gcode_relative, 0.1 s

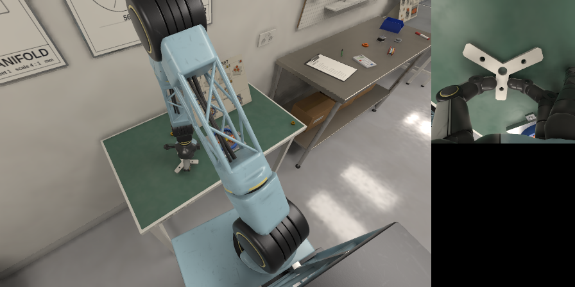R 555 56 2, 1 0 -100, 90 -44 1, 18, tips 0 -24 156, 30 123 158, 0 18 158, -30 124 158. Camera 7 171 868, 55 -27 -79, -44 -90 0

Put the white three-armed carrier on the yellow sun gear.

G91 G1 X0.0 Y0.0 Z0.0 A0.0 B0.0 C0.0 S2.4
M100 (thumb) 0.0 2.3 -2.0
M100 (index) 0.0 -2.2 1.4
M100 (middle) 0.0 -3.5 -3.1
M100 (ring) 0.0 -1.7 1.2
